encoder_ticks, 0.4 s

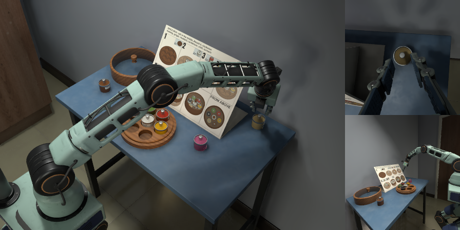R joints 20 57 -9 50 30 58 -55, 756 -223 120, 41 15 -90, 33 -94 0, 36. Torso joints 290. Base. Camera -178 -636 1053, 52 48 -71, 68 -74 0
2274,2692,1949,2613,2387,2703,1417,36,290,0,0,2048

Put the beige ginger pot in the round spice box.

2271,2711,1953,2603,2389,2683,1418,36,290,0,0,2048
